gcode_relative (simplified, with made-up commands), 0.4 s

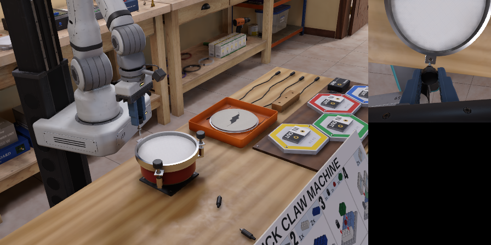R 316 -171 159, 0 0 -100, -9 -100 0, 23. Base. Camera 823 -1017 673, -35 80 -48, 93 37 -5

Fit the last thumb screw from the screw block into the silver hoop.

G91 G1 X-0.1 Y-1.1 Z-5.2 A-0.4 B-1.1 C0.0 S0.3
